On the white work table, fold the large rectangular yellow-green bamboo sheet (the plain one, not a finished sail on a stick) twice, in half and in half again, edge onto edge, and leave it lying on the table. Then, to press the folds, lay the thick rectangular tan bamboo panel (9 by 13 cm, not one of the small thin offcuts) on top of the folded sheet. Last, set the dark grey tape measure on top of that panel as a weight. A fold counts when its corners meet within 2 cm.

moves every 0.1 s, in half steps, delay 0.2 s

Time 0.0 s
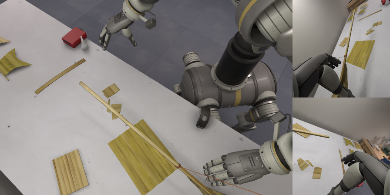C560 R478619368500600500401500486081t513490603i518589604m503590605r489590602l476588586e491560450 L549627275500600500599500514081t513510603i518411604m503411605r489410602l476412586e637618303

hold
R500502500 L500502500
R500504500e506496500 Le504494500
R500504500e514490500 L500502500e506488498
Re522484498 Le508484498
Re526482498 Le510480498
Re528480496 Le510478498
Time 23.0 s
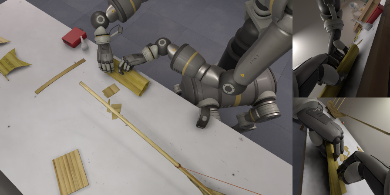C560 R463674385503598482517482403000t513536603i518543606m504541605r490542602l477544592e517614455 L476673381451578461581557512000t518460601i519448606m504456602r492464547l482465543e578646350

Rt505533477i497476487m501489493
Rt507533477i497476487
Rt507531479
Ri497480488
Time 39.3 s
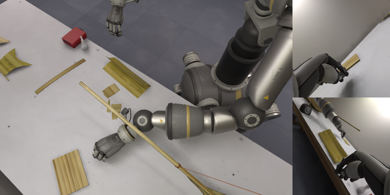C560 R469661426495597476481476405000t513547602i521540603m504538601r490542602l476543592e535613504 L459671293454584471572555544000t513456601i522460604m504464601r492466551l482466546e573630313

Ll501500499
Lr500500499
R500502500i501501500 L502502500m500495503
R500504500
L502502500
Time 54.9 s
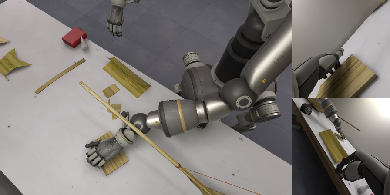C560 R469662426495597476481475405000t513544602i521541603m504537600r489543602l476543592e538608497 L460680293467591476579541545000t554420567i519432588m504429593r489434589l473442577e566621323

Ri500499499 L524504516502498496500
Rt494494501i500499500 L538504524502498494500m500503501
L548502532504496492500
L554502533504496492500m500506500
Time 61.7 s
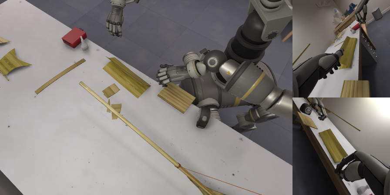C560 R469662426495597476481475405000t513544602i522541604m504536600r489543602l476543592e538607497 L522662362477597502597523494000t553418566i520418594m504420599r489429592l473441578e615620307

Lt494496497i502471487m500463489r497458492l495464497
Lm500481489r498473488l496471491
Li501495496m500493494l497484490
Rm499506503 Lt499500500m500495495r500494494l499493494
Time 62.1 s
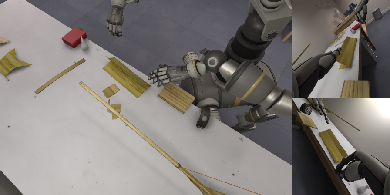C560 R469662426495597476481475405000t513544602i522541604m504536600r489543602l476543592e538607497 L522662362477597502597523494023t547413563i522380582m504376590r485383587l468401576e615620307

Ri501501500m499504501 Lt499500501l499497497
Rt505498500i501509502m498509505r500501500 Lt500500501i500499498
Rt523508493i503530503m497531511r499513504l498505501 Lt500499500
Rt533519482i505553496m497563506r497540503l492520501
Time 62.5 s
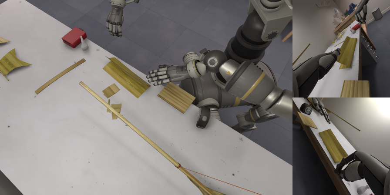C560 R469662426495597476481475405000t514544601i523545605m503541602r489544602l476544592e538607497 L522662362477597502597523494025t546413563i523379582m504372586r485379582l466397572e615620307

Rt529530471i504565479m498577485r496563491l487539495 Li500499499
Rt510535466i502548477m502561476r498563478l490548484 Lt501500500
Rt502525474i500528480m504530482r499541477l497537482
Rt498514486i497512490m504509492r500517486l500520486 Li500499498
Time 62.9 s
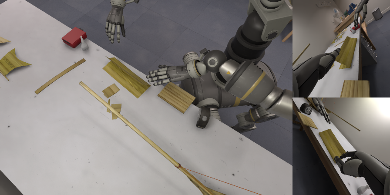C560 R469662426495597476481475405029t546571577i528609591m500617597r485603598l464580589e538607497 L522662362477597502597523494025t547413563i523379582m504372586r485379582l466397572e615620307

Rt499506494i496505495m502505495r500505494l502508493
R502502500t499503498r500502497l501505494 L500502502
R510506502500504500500t503501499 L498510504500504500500t499500500i500499499
R522516506498508500500t503500501i499500500r500501499 L494520510500506500500
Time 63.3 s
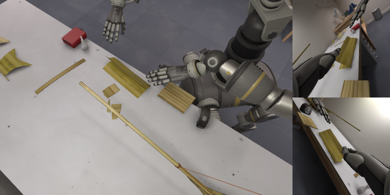C560 R469662426495597476481475405025t544586562i524620583m503629586r485621583l466601574e538607497 L522662362477597502597523494025t547413563i522380583m504372586r485379582l466397572e615620307

R542530512494516502500t502500501i499500500l501501499 L488538516500512500500
R562544513490524504500i499500500 L482550520500516500500i500498498
R576552517488530506500t499501500 L478546510
R582556517486532506500i500500499m500499500 L476538498500504500500
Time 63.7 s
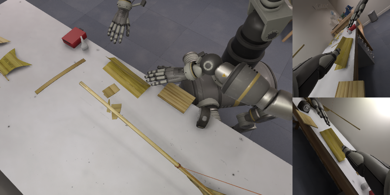C560 R480670428489595472468470410024t547587562i523618585m503630585r485622582l467603571e548610504 L519671365477597504596523485025t546413563i523379581m504372586r485379582l466397572e612622309

R578554517488530504500i499500500 L476532488
R568548515490526504500i500503496 L480532482
R550536509492520504500i500504495 L484532484
R532522506496512502500 L488534488
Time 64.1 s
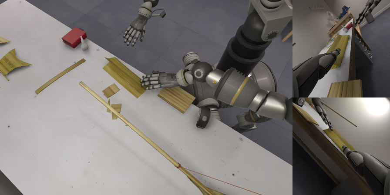C560 R494679431480593468452462421022t546587562i522617586m503628586r485622582l467603571e565614511 L515677363477597504596523484025t546413563i522379581m504372586r485379582l466397572e609624311

R512510502 L492534492
L494532494
R500500500498500500500 L498526496
L500520498500502500500
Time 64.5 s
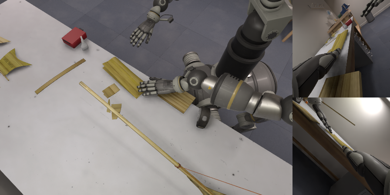C560 R498682432478592467449460424023t546587562i522618585m503629585r485622582l467603571e569615512 L513685361477597504596523484026t546413563i523378580m504370585r486379582l466397572e608625313

R502502500500500500500 L502516502500508498500
L502512504500514496500m499504505
L502510506500522496500i501502501
L504510508500526494500i501502502m500505507r501503504
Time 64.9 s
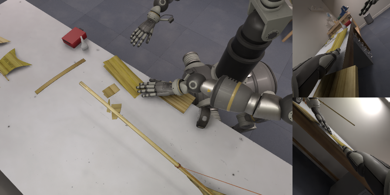C560 R499683432477591467449460424023t546587562i522618585m503629585r485622582l467603571e570616512 L512686362475597506594526479028t547413563i522377578m503368581r485376579l466397572e607625312

L504516504498520494500i502502502m501506508
R498500500 L506520502i502502501m501507508r501504505
Li503503501m501508509
Lr502505506
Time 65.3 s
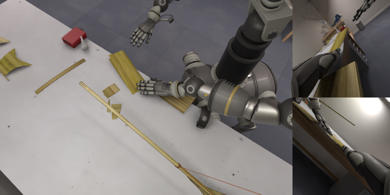C560 R499682432477591467449460424023t546587562i522618585m503629585r485622582l467603571e570616512 L512686362474596509590527467028t547413563i521377579m503368581r484376579l466397572e604622308

L508518502i503503501m502509510
Li503504503m502510511r502506507
Li502502502m502511512r502507508
Lm502512513r502508508
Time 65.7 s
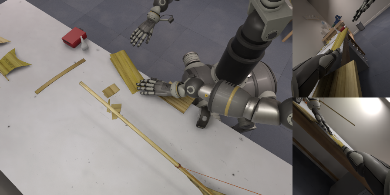C560 R499682432477591467449460424023t546587562i522618585m503629585r485622582l467603571e570616512 L512687363474596509590528467028t547413563i523378577m503367581r484376579l466397572e604622309

R498498500 Li502505506m502513514r502508508
Li502505507m502514514r502509509
Li501505508m502515515
L508518502i501504506r502509509
Li501505506m502515515r502508509
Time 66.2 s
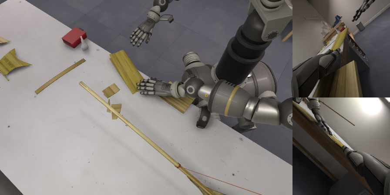C560 R499682432477591467449460424023t546587562i522618585m503629585r485622582l467603571e569616512 L512686363473596509590529467027t547413563i523379580m503369582r485377580l466397572e604622309

Li500505506m503515515r502508509
Li500505506m503516515
hold
R496502498
R492508492 Li499505505m503516514
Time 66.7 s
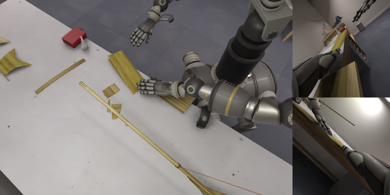C560 R499682432477591467449460424023t546587562i522618585m503629585r485622582l467603571e569616512 L512686363472596510590529467026t547413563i524380582m503370584r485379582l466397572e604622309

R486518484 Lm503516514
R476536474
R466546466 Lm503516514
R464538464 Li499504504
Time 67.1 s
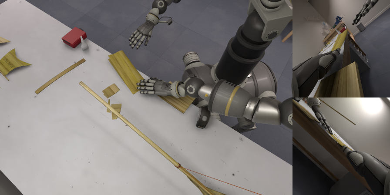C560 R496686429477591467449459424023t546587562i522618585m503629585r485622582l467603571e568620506 L512686363472596510590529467025t547413563i523380582m503371585r485379583l466397572e604622309

R464524468 Lm503516515
R466512474 Li498504504
R466500476 Lm503517515r503506506
R476484482
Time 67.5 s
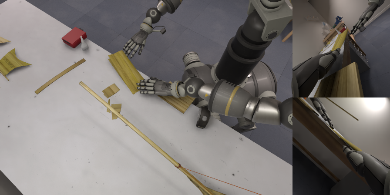C560 R488692422477591466449459424023t546587562i522618585m503629585r485622582l467603571e564626495 L512686363472596509590529467025t547413563i523380582m503370585r485379583l466397572e604622309

R484472490 Li498503504
R482470488
R476472480
R470472474500496500500 Lr503505505
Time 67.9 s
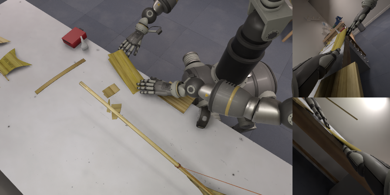C560 R483687418477591467449459424023t546587562i522618585m503629585r485622582l467603571e558623496 L512686363472596510590529467025t547413563i523380582m503371585r485379583l466397572e604622309

R466472470500492500500 Li498503503m504518515
R468468470500488500500
R474460470500488500500e472490484
R482456470500488500500
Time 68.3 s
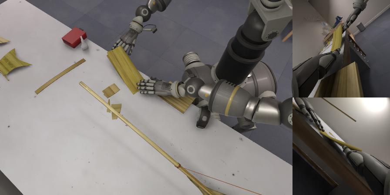C560 R477681413479591465453459422023t546587562i522618585m503629585r485622582l467603571e550620493 L512686363472596510590529467025t547413563i523380582m503371585r485379583l466397572e604622309

R490456470500488498500
R504458468500492498500 Lr502504504
R516460466 Li497504503
R522464464t501500500i500503496 Lm504519516
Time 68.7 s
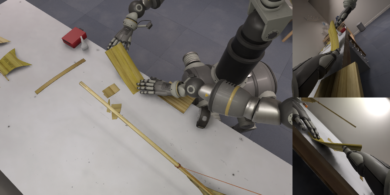C560 R476670405482591464459460418023t546587562i522618585m503628585r485622582l467603571e545617492 L512686363472596509590529468025t547413563i523379581m503371585r485379583l466397572e604622309

R526470462i501503495
R530476460i501503495
R534482458i502503495e522526482 Li499504504r502503504
R534490458i501501497e532538472 Li499504505
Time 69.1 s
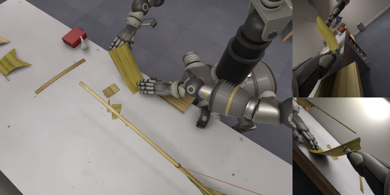C560 R481664398482591464459459418024t546587563i521619583m503628585r485622582l467603571e545617492 L512686363472596509590529468025t547413563i521380581m503371585r485379583l466397572e604622309

R536498458i502501497e538542466 Li500504505
R534506460502500500500i502501496e538542462 Lr502503503
R532514464504500500500e538538460 Li500503503m504520516
R522526480510498496500i502502495e532530464
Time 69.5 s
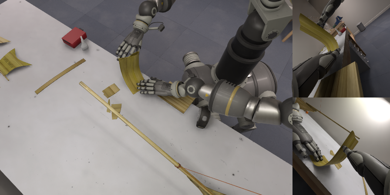C560 R489662389482591463459459419025t546588562i522621581m503628585r485622582l467603571e553625485 L512686363472596510590529468025t547413563i521380582m503371585r486379583l466397572e605622309

R510536498514498494500t501499500i502501497e524522468 Li501502503m504520517r501503503
R502540510516500492500i502498501e518516474
R500538512516500494500i502498503e516514476
R498536514514498494500t501499501i502497505e514512478 Lr501503503
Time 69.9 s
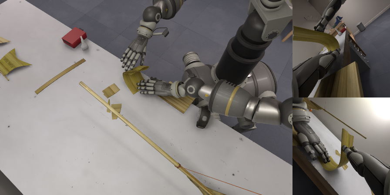C560 R492668388485594470457467416027t547588562i523625573m503630584r485622582l467603571e558630478 L512686363472596510590529468026t547413563i522380582m503370584r486379582l466397572e605622309

R498536516514498494500i502496506m501498503 Li501503503
R498534514512500494500i501495508m501497504 Lm504521518
R500532512512500496500i500493510m501496506
R502526508510498496500t502499502 Lm504522518r500503503
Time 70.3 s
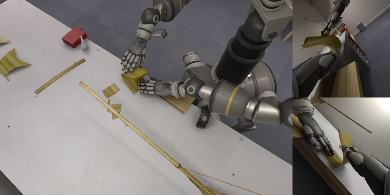C560 R491673390488596476456473414029t546588562i524626573m504632581r485622582l467603571e560632476 L512686363472596510590529468026t547413563i522379581m503370585r486379582l466397572e604622309

R502520504i499492511m501494508 Li502503503
Rt503498502i499491512m500495507
Rm500495507 Lr500502503
Rt504498501i499490512
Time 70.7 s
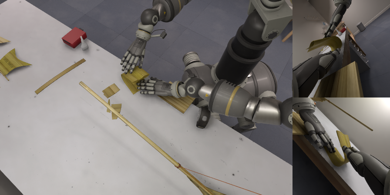C560 R491674391489597477456474414027t545588563i524625576m504631583r485622582l467603571e560632476 L512686363472596510590529468025t547413563i522380582m504370585r486379582l466397572e604622309

Ri499489512m501495506 Lm504523518r499502502
Ri498489512m501494506
Rt505498500i498488512m501494506
Ri498488512m501493507
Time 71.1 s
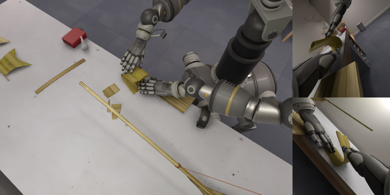C560 R491674391489597477456474414027t546587563i524623578m503631584r485622582l467603571e560632476 L512686363472596510590529468025t547413563i522380582m504371585r486379582l466397572e604622309

Ri498488512m502492508 Li502502502
hold
Ri498489511 Lr499501502
R502526504510500496500t502499500i498489511 Lm505524518
R502536506512500496500
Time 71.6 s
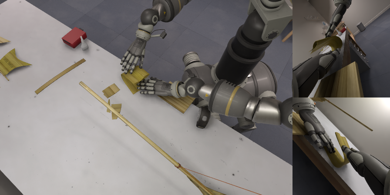C560 R491673391489597477456474414025t548587563i523621581m503628586r485622582l467603571e560632476 L512686363472596510590529468025t547413563i522380582m504371585r486379582l466397572e604622309

R502542508514498494500m503494506 Li501501502m504524519r499501500
R502546508514498494500t501499501 Li501501502r499500499
R502548508516498494500 Lr499500500
R502550508516498492500m503493508 Lr499501501
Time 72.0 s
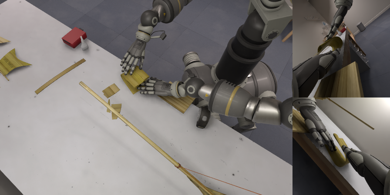C560 R491676391489597479456476413025t548587562i523621581m503629585r485622582l467603571e560632475 L512686363472596510590529468026t547413563i523379581m504371585r485378582l466397572e604622309

R502550508516500492500t500499502 Li501502502m505525520
R502550508518500492500i496489511 Lr500502502
R502548510t499499503i495488511m501491510 Lm505526520
Rm500490511
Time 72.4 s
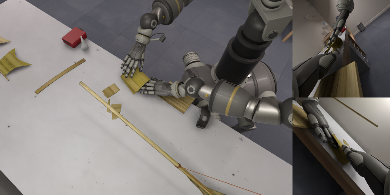C560 R491680391490598481456478413026t549587561i525622580m505631583r485623580l467603571e559632473 L512686363473596510590529468026t547413563i523379582m504370585r484378582l466397572e604622309

Rt498499504i494487512r500498503 Li500502501
Rm500489512r500497503 Li500502501
Rt497499504i493487513m499489512r500497504 Li500502501m505527520
R498538512i493486513m499488512r501496504 Li500502500r501501501
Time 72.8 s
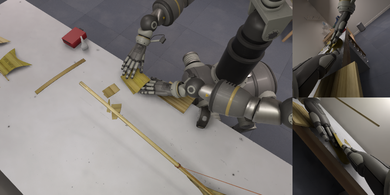C560 R491681391490598481457478413026t549587561i525621580m505631583r485624580l467603571e559632473 L512686363472596510590529468026t547413563i523380582m504370585r485378582l466397572e604622309

R496538510
Rt496499504i493486513m499488512r501496504 Li500501498
R496540510m499488511r501497504
Ri492486512m499488511 Li499500499m504528521
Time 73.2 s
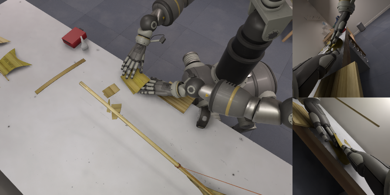C560 R491681391490598480457478412025t549587562i524621581m504629585r484622581l467603571e559632473 L512686363472596510590529468025t547413563i523380580m504370584r485378582l466397572e604622309

Rt495499504r502497504 Li499499499
R496540514 L508516502i499498499
Rt494499504i493488511r502497503 L508506502496502486500
Ri492488511 L508496500496502484500i500500501m504528521e474478474
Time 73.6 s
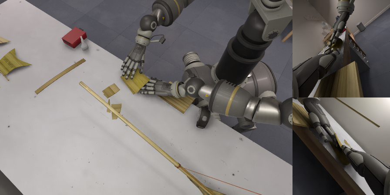C560 R491680390490597480458478412025t549586562i523620582m504628586r484622582l467603571e559632473 L512686363473596509590528468026t547413563i522379579m504371585r485379582l466397572e604622309

L508488500496502484500i500502503
Rt493500504i492488511 L514488494i500502503m503525517
Rr503498502 L524492488496502490500i500502503m502521513
Rt492500504 L532496480496500490500i500500501m501518511r500498498
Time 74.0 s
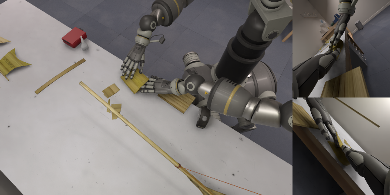C560 R490680390490597480458478412025t548586562i522620582m503629586r484621582l467603571e559632473 L514682362479597508592523467020t547413563i522381583m506380595r485380584l466397572e601618304

Rt492500504i493488510 L536498474496500490500i500499499m500515509
Rt492501504m500490511 L538498474i500498498m499513508r500498497
L536496474498500494500m499508505r500499499
Rt492501503 L530488476498500490500i499497497m499504503
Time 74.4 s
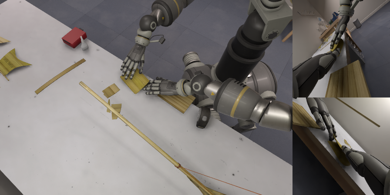C560 R490681390490598481458478412026t548586564i522620582m503629585r485622581l467603571e559632472 L521680358482598506592519466016t546413563i523382584m507387599r485379582l466397572e605613299

Ri494489510m500489511r503496505 L524476480498502488500m499501500
Rm500490510r503495506 L512450486496504486500m498496498
Rt494501501i494490509 L500426492494506482500m498486490
Rm500488511r504494506 L472434508492506478500m498486489
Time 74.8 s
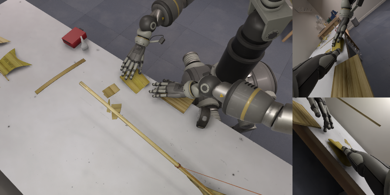C560 R490681390490598482457479412025t546587564i522619582m503630585r485623580l467603571e559632472 L526671353491600504593510464017t547413563i522379581m505388600r485378582l466397572e606605292

Rr504494507 L440462529490502474500m499489490
Rt495501501i495491509m500487511 L432490535492502478500m499493493
R500538516514502490500i495491508r504494507 L446508527494502484500m500495495
Rt496501501m500488511r504493508 L470524514496500490500
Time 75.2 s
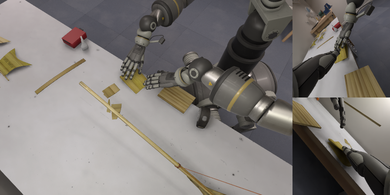C560 R490681390490598482457479412024t545587563i522619583m503629585r485623580l467603571e559632472 L517663357506600498592494462024t546413563i522379581m504375589r485378582l466397572e591605294

Ri495492508 L486536506m500498498
Rt496501501i495492507 L494542502
Rm500488512r503492508 L496542500
L498540500
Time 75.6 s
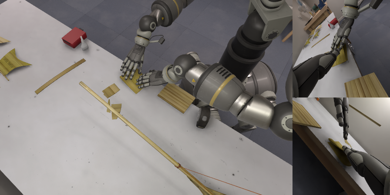C560 R490681390490598482458479412024t546588562i522620582m504629585r485623580l467603571e558632472 L513670359510599496592489462025t546413563i522379581m504371586r485378582l466397572e586610298

Rt494501502i495492508r503491509 L498540500
L498538500
Ri495493507 L498532500i500501501
Rt493501502 L500526498
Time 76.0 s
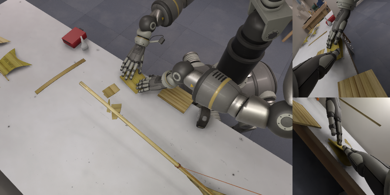C560 R490681391490598482457479412023t546588562i521619583m503628586r485623580l467603571e558632472 L513677359509600497592491462026t546413563i522378580m505370584r485378582l466397572e587612301

Rr504491510 Li501503503m499503504
Rt495500502i497494506r505490510 Lm498504505
Rt497500502i497494505 Li501504504m498506507
Rt499499501i498495505 Li501504505
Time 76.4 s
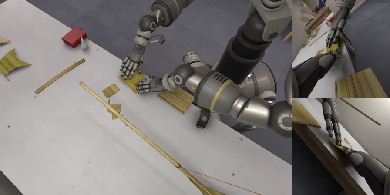C560 R490681391490598482457479412023t545588563i521619583m503628586r484623581l467603571e559632472 L513678360506600498592494462028t546413563i522378579m505368581r485378582l466397572e588613301

R502534514m501489510r505490510 L498516500i501504505m497507508
R500534516r505489510 L496516502i501504505m497508509
R498534518t500500501i498496504m501490510r505489511 L494516504i501504505m497508509
R496532520 L494518504i502504505m497508509
R498522518 L496518504i502504504m497508510
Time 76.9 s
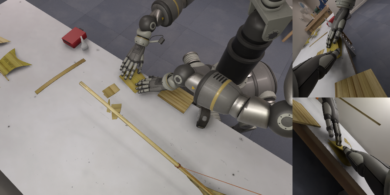C560 R490681391490598482457480412023t545588562i522619583m504628586r485622581l467603571e558632472 L512678360505600498592495462026t546413563i521379581m504369583r485378582l466397572e588613301

R500506516t499499501i497496504 Lm497509510
R502494512t500499501m500490509r504489511e488494508 Li503504504
R502482510t499499501i498497502m501491508
R500474508508496494500i499499501r504493506 Lm497511511
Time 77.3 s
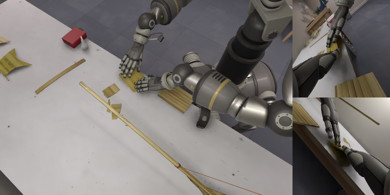C560 R489679393491598485456482412022t546587563i521618584m504627588r486619585l467603571e557631473 L511678361504600498592496461027t546413563i521379581m505368582r485378582l466397572e588614302

R498468506504494496500t500501500i501501499m501495504 Lm496512513
R492462506502486498500i502503497m500498502 Lm496513514
R486454506498476500500t501501499i502503497m500502498r498504496 Lm495514514
R482454506496468500500m499506494r497507494 Li503505505m495515515
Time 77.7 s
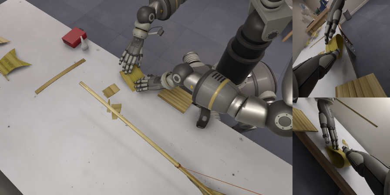C560 R489671394494599487460485409019t546587563i521618584m505620594r489612591l467603571e554629476 L511678361504600499592496461027t546413563i522379581m505368582r485378582l466397572e587614302

R480458508496466498500i501502498m499507493r496508493 Lm495515515
R480458506496466498500t501500500r498506494 Li504504504m495516515
R482460506496466500500t501499500m500503497 Lm494516515
R484468506496470500500 Lm494517516
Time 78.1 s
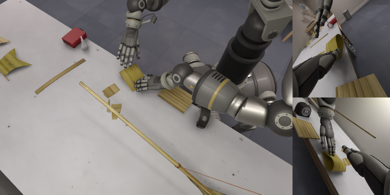C560 R486660395498598482484482403024t547587562i522620581m504627587r486620584l467603571e545623478 L511678361504600499592496461026t546413563i522380581m505369583r485378582l466397572e587614302

R488476504496478500500t499500500 Lm494517516
R494486502498488500500 Lm494518516
Rt499501500 Li505503504m494518517
Rt499501500 Lm493519517
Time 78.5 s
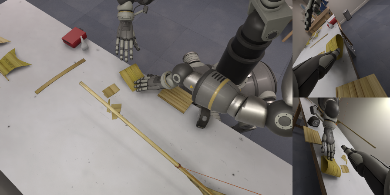C560 R484654396500598480501480402025t547587562i522621581m504628586r485622582l467603571e540619477 L511678361504600499592496461026t546413563i522380582m505369583r485378582l466397572e587614302

hold
Rt501500500 Li505503503m493520518
Li505502501m493521518
R496504500 Li506502501
R496506498 Lm493522518
